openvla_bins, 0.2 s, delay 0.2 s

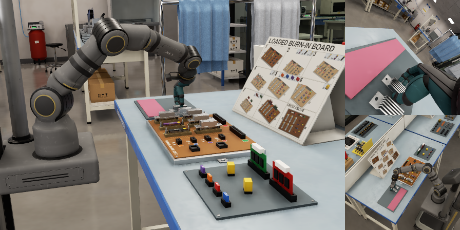R 28 -37 1503, 3 96 26, -24 -25 94, 29, tips 13 18 104, 18 60 105, 3 60 105. Base. Camera 1185, -3 -96 -26

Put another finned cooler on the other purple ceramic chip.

128 128 128 128 128 128 65 128 131 128 128 125 127 128 125 128 128 128 128
